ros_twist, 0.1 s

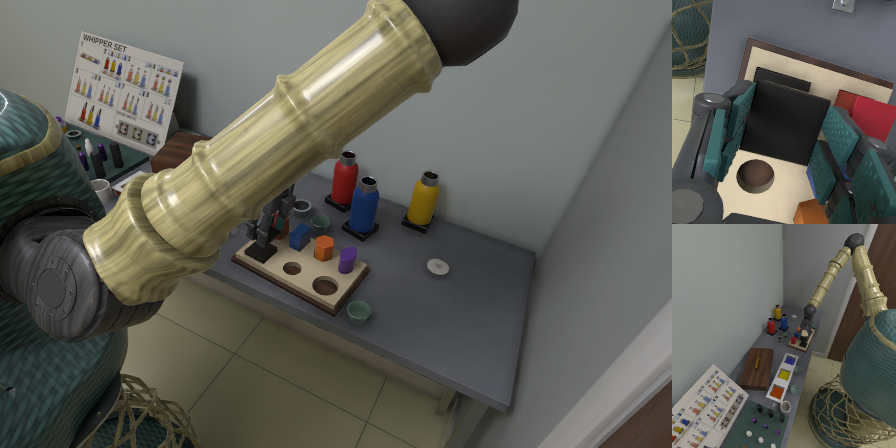R 491 -172 102, 2 18 -98, 100 -3 1, 55. Base. Camera -137 -627 765, 71 32 -63, 48 -87 10

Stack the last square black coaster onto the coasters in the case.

twist: {linear: {x: -0.014, y: 0.011, z: -0.031}, angular: {x: 0.00, y: 0.00, z: 0.00}}
gripper: {position: 0.044}
cmd_vel: {linear: {x: 0.000, y: 0.000}, angular: {z: 0.00}}
